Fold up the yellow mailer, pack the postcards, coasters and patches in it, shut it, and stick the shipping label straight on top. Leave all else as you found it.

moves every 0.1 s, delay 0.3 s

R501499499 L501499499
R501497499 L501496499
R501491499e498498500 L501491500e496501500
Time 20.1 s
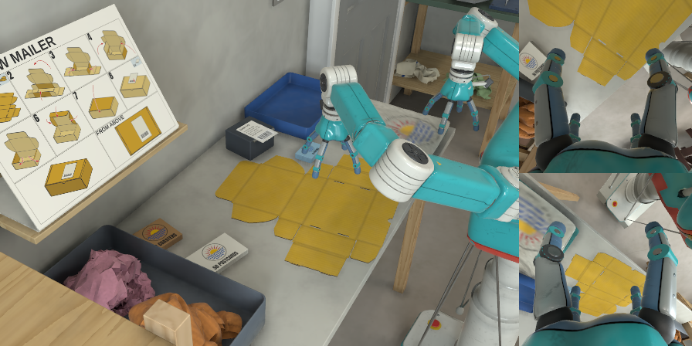C536 R636707602500600501443501418126t500427623i572500623m500572623r428500623e664666667 L546701542500600501556500583126t500573623i573500623m500427623r427500623e571660475

R501484500e498493499 L501484500e494499501
R501479500e499487499 L501479499e496493501
R501475499e500484498 L501474499e497490502
R501475499e500483498 L501474500e497489502
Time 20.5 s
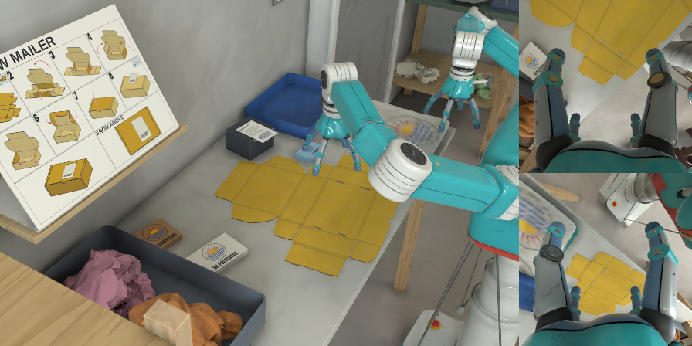C536 R636704602501600501444501417126t500427623i572500623m500572623r428500623e663665667 L546698542500600501556500583126t500573623i573500623m500427623r427500623e570660475

R501478500e500484499 L501478500e498488502
R500480500e500484499 L501480500e498487501
R501480499e500483499 L501480500e498486501
R501478499e500482499 L501478500e499485501
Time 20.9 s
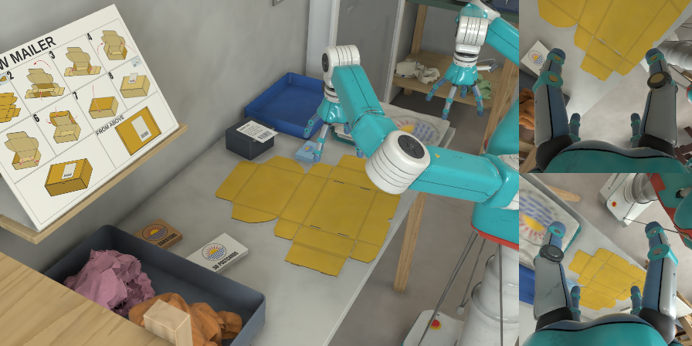C536 R636694602501600501443501418126t500427623i572500623m500572623r428500623e663659666 L546687542500600501556500583126t500573623i573500623m500427623r427500623e569656476

R501478500e500483499 L501478499e499486501
R500480500e500483499 L500480499e499487501
R500481499e500484499 L500482500e498487501
R501480499e500484500 L501480500e498487501
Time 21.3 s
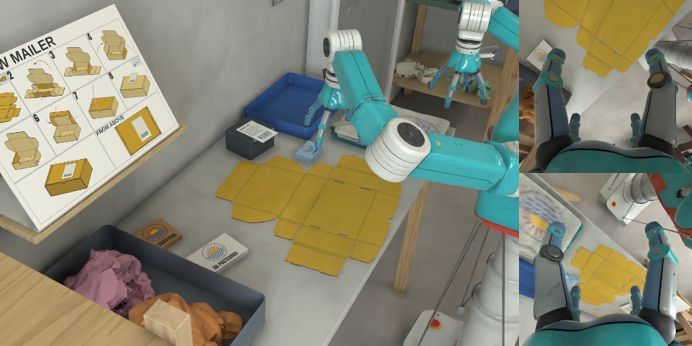C536 R636685602501600501443501418126t500427623i572500623m500572623r428500623e663651666 L546678542500600501556500583126t500573623i573500623m500427623r427500623e568650477

R501479500e500483500 L501479500e498487502
R501481500e499485500 L501481500e498488501
R501486499e499488500 L501486499e498491500
Re499495500 Le497499500
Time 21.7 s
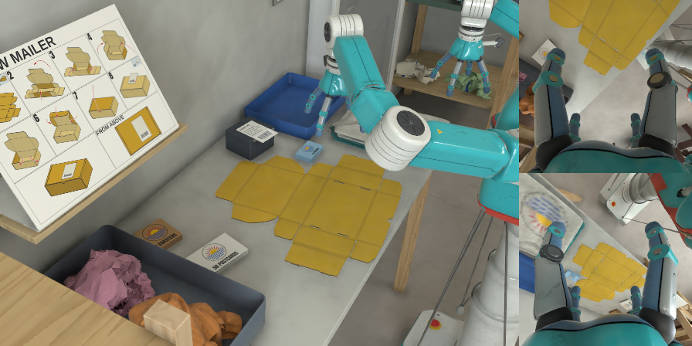C536 R636677602501600501443501418126t500427623i572500623m500572623r428500623e663643665 L546670542500600500556500583126t500573623i573500623m500427623r427500623e567644478

hold
hold
hold
L501497500
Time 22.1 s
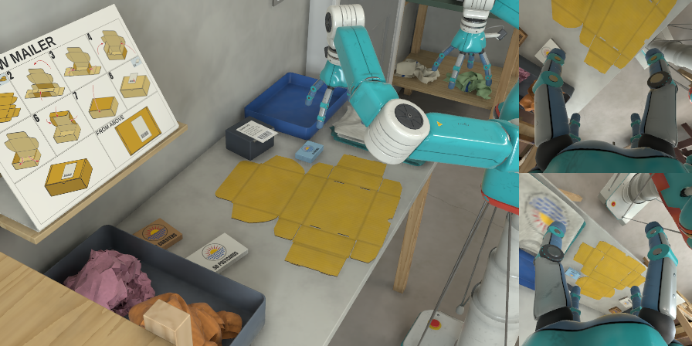C536 R636673602501600501444501417126t500427623i572500623m500572623r428500623e663638665 L546666542500600500556500583126t500573623i573500623m500427623r427500623e566640478

hold
R500498500 B498500505
B494500515
B489500529
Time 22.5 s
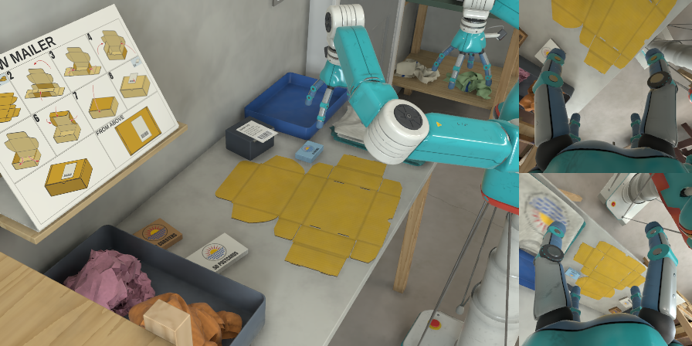C536 R636673602501600501444501417126t500427623i572500623m500572623r428500623e663639665 L546666542500600500556500583126t500573623i573500623m500427623r427500623e566641478

L503497496 B484500541
L502498497 B480501552
B477503563
R499499500 L500499500 B474503575
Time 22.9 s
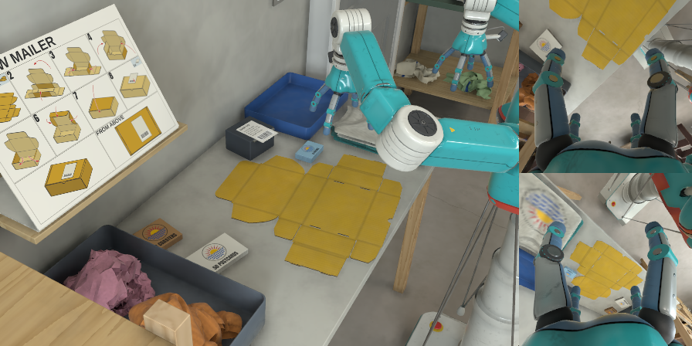C536 R637673598501600501448501415126t500427623i572500623m500572623r428500623e661638663 L550666533500600500551500586126t500573623i573500623m500427623r427500623e572641473

R500499499 L501498499 B472504588
L502498497 B471505595
B471507599
B473509599
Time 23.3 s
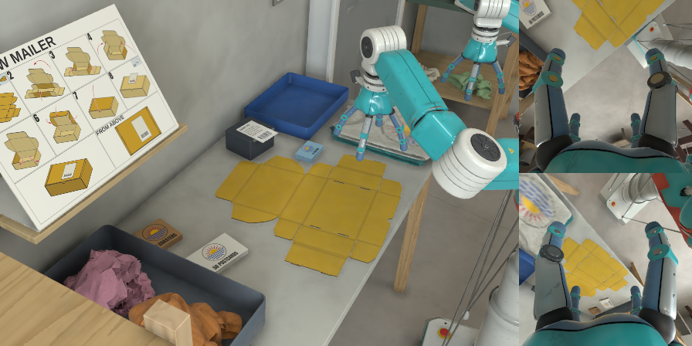C536 R640673586501600501461501408126t500427623i572500623m500572623r428500623e655638655 L564666509500600500538500593126t500573623i573500623m500427623r427500623e593641454

B475510597
B477512590
B481514580
B486516569
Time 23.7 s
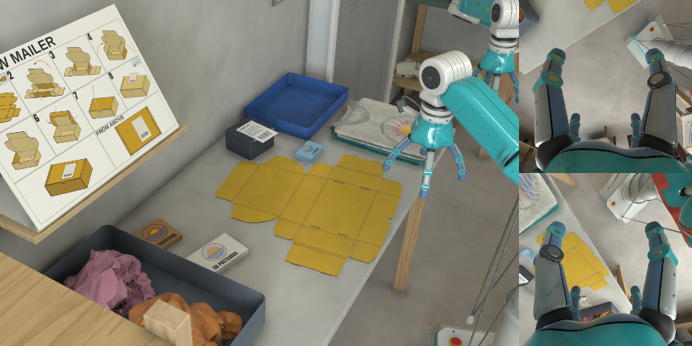C536 R646672571500600501481501402126t500427623i572500623m500572623r428500623e646638642 L587666480499600500518500598126t500573623i573500623m500427623r427500623e627641432

B491517560
L498499501 B496518548
L499499500 B503519528
B514520514
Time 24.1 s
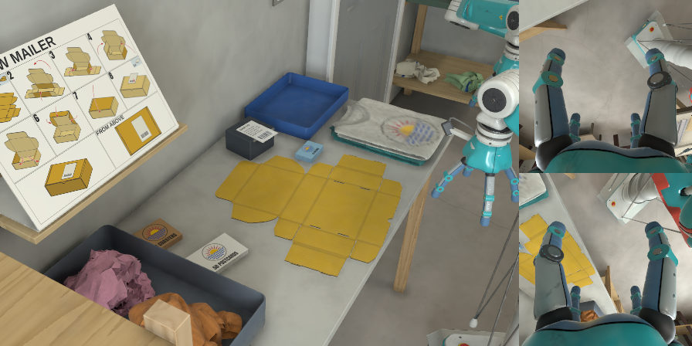C536 R651672561500600501496501400126t500427623i572500623m500572623r428500623e640638631 L606666463499600500504500600126t500573623i573500623m500427623r427500623e654641420

L498500500 B527520502
R497500500 B538519494
L496500502 B548518497
B557518500
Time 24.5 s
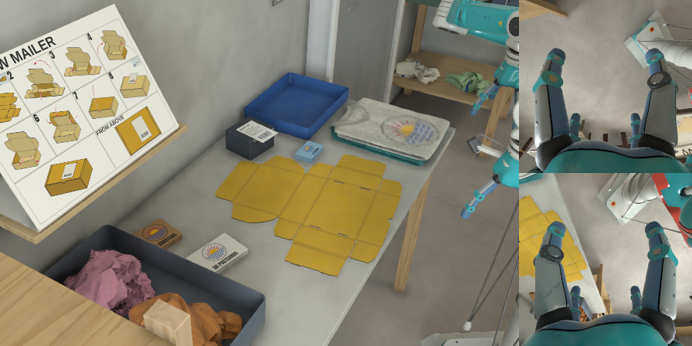C536 R647672554500600501507501400126t500427623i572500623m500572623r428500623e629638621 L614665451499600500492500600126t500573623i573500623m500427623r427500623e668641414

B562518501
B562518502
B561517501
R502498501 B557517499
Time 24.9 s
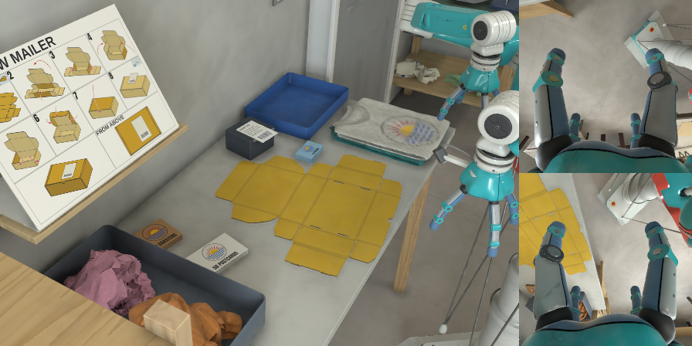C536 R624672548500600501512501401126t500427623i572500623m500572623r428500623e605638614 L596666444499600500487500599126t500573623i573500623m500427623r427500623e655641410

B549517495
B538517491
L503498501 B525518486
hold
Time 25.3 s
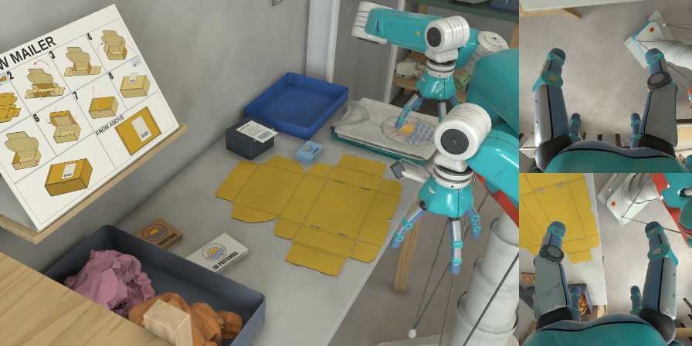C536 R598673540500600501519501402126t500427623i572500623m500572623r428500623e575638605 L578666434500600500480500598126t500573623i573500623m500427623r427500623e639641404

hold
hold
hold
hold
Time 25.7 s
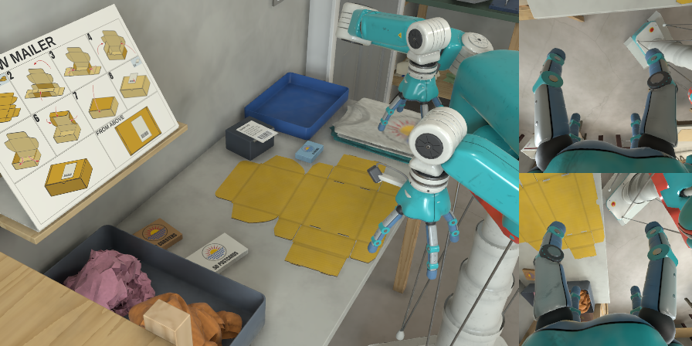C536 R591672539500600501518501402126t500427623i572500623m500572623r428500623e564638602 L569666434500600500482500598126t500573623i573500623m500427623r427500623e629641402

hold
hold
hold
hold
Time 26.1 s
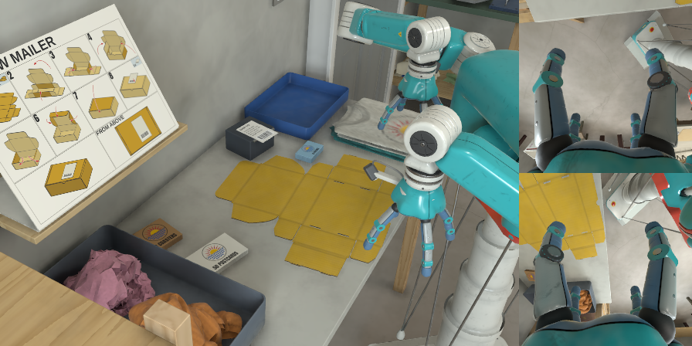C536 R590673540500600501517501401126t500427623i572500623m500572623r428500623e565638604 L568666434500600500482500598126t500573623i573500623m500427623r427500623e627641402

hold
B500500499
B500500493
B500500482
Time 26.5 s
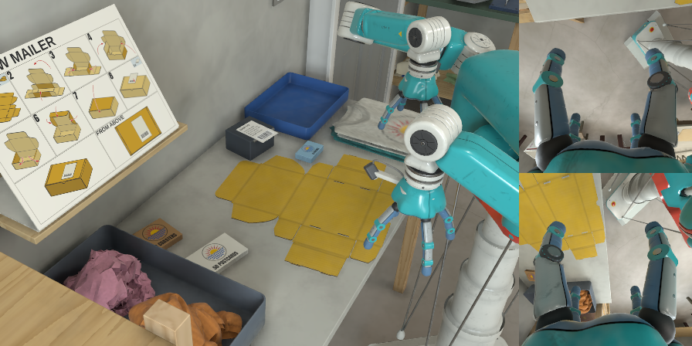C536 R590672540500600501517501401126t500427623i572500623m500572623r428500623e565638604 L568666434499600500482500598126t500573623i573500623m500427623r427500623e627641402

B499500468
L500499502 B499499457
B499497448
R500499501 L499499500 B499496439
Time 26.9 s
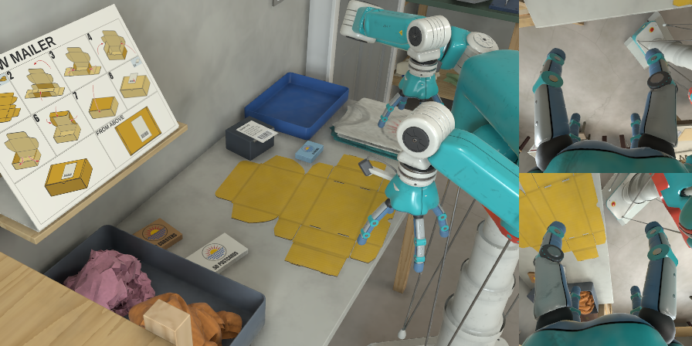C536 R591672542500600501513501401126t500427623i572500623m500572623r428500623e567638606 L565666437499600500486500599126t500573623i573500623m500427623r427500623e623641403

B499494432
L500498501 B498492428
B498490426
L501499500 B499487426
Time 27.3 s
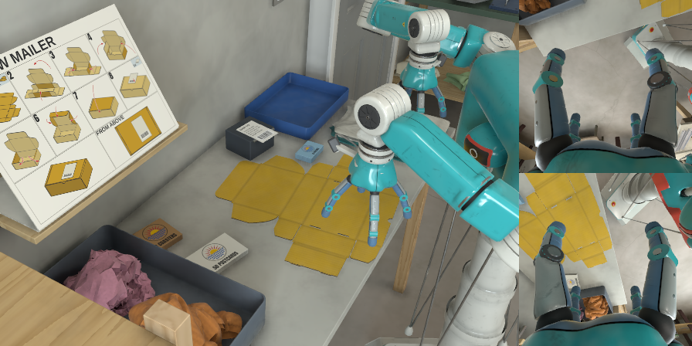C536 R594672552500600501497501400126t500427623i572500623m500572623r428500623e580638619 L550666453499600500502500600126t500573623i573500623m500427623r427500623e604641409

B499485430
B498483439
R500499500 B496480450
B496478462
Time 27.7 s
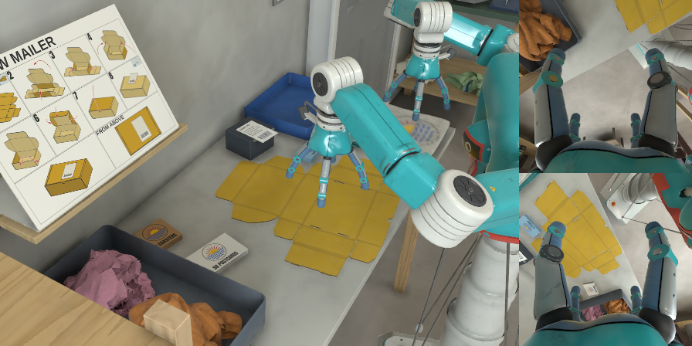C536 R598672564500600501477501403126t500427623i572500623m500572623r428500623e600638633 L536666475499600500522500598126t500573623i573500623m500427623r427500623e577641424

B496476469
L501499500 B495474483
R500499499
hold
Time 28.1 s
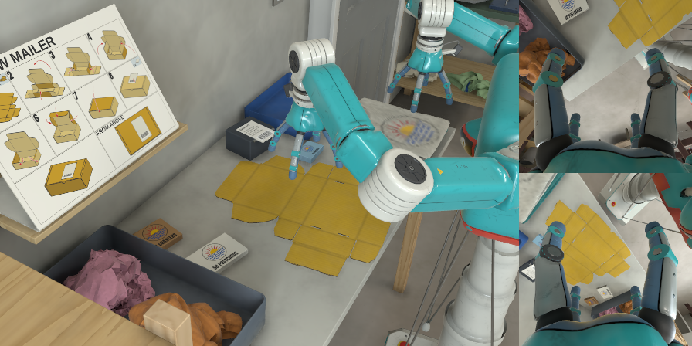C536 R603672574500600501460501408126t500427623i572500623m500572623r428500623e616639641 L526666498500600500539500592126t500573623i573500623m500427623r427500623e558641438

hold
hold
L500499499
hold
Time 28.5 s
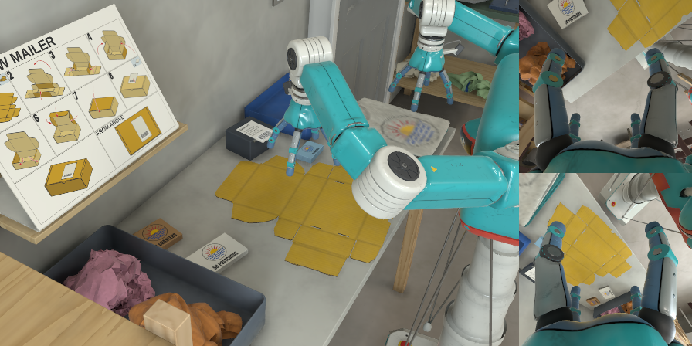C536 R603672574500600501459501409126t500427623i572500623m500572623r428500623e618638641 L526666499500600500540500592126t500573623i573500623m500427623r427500623e556641440

L502498499
hold
R500499500
hold
